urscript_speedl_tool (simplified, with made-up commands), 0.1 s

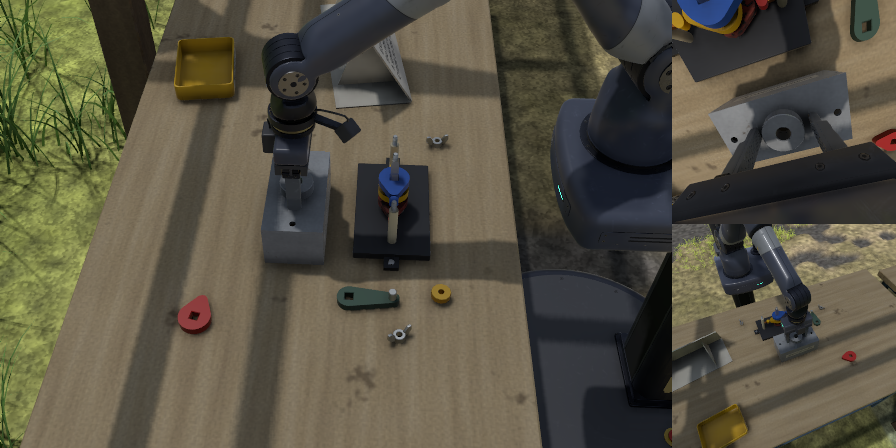R -70 869 851, -1 100 0, -6 0 -100, 68. Base. Camera 958, -1 75 66, 100 1 0

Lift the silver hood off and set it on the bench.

speedl(in_tool([-0.001, -0.001, -0.014, 0.00, 0.00, 0.00]), a=5)
rq_move(98)
set_base([0.000, 0.000, 0.00])
